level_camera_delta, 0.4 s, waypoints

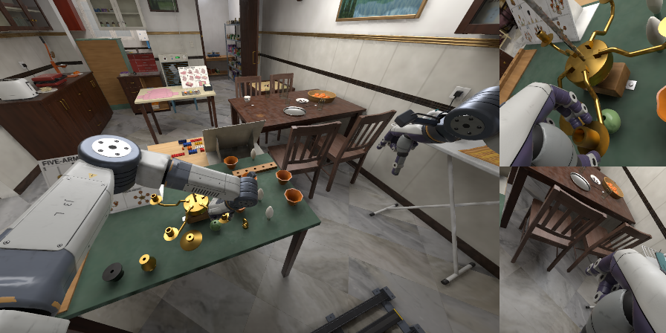R 417 301 407, 2 100 9, 17 -9 98, 71, tips 15 -12 123, 15 103 125, 6 44 75, -10 40 66, -21 39 60. L -102 565 378, 1 100 0, 94 -1 -35, 34, tips 14 -23 124, 24 -71 125, 6 -71 125, -10 -40 66, -21 -39 60. Base. Head 0 40. Camera 1478, 0 64 77, 100 0 0

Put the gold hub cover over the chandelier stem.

R438492490500499505473t500519501i500480500m500499500r500500499l500500500 L492466499500501500499t500500500i500500500m500501500r500500500l500500500 B500500500
